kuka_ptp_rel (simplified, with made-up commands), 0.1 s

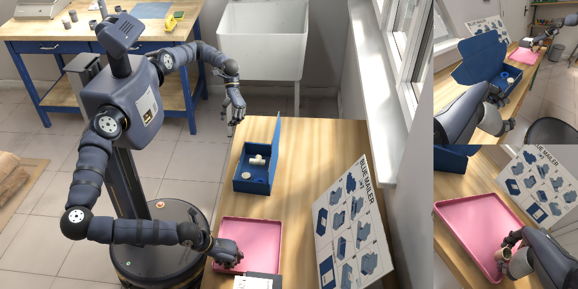R joints 48 74 -66 98 79 -38 -3, 526 -380 813, 0 0 -100, 91 42 0, 28, tips 15 27 124, 24 69 125, 6 70 125, -10 40 65, -21 39 59. L joints 18 72 -20 132 93 -61 24, 364 185 941, -33 -40 -85, -85 52 9, 32, tips 15 -23 124, 21 -70 125, 4 -71 126, -12 -71 122, -27 -73 109. Torso joints 657. Base. Camera 820 -1061 1961, -29 70 -65, 95 31 -9

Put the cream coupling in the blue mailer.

R: GRIP(19.8)
R: SET_thumb({thumb_x 0.0, thumb_y 5.8, thumb_z -1.7})
R: SET_index({index_x -1.0, index_y -3.6, index_z -1.0})
R: SET_middle({middle_x 0.0, middle_y -3.4, middle_z -0.8})
R: SET_ring({ring_x 0.0, ring_y -0.1, ring_z -3.0})
R: SET_little({little_x -0.2, little_y -0.5, little_z -2.2})
L: GRIP(32.2)
